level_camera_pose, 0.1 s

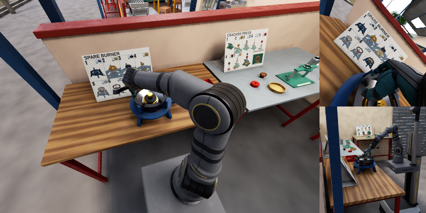R -143 460 479, -2 100 7, -26 -7 96, 25, tips 13 13 104, 13 66 105, 6 37 62. Base. Camera 1456, 0 77 64, 100 0 0
R464615370498600507474493596025t500500500i500500500m500500500 B500500500

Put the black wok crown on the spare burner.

R463605369488599500468496595026
